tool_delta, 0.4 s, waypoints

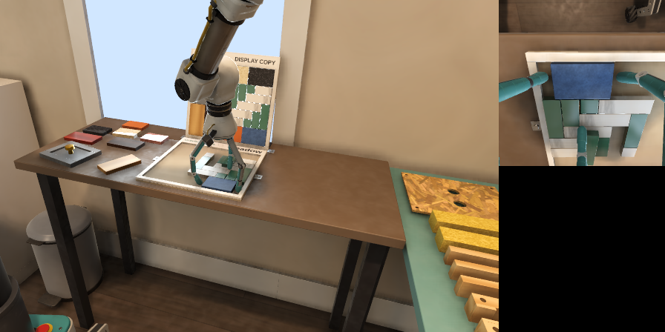R -50 454 785, 4 99 15, -70 -8 71, 108, tips 0 -62 200, 54 32 199, -49 29 200. Base. Camera 477, 2 47 88, 100 -5 0

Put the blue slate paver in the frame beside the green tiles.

R492496492512493498487t500505500i497497500m499501500 B500500500
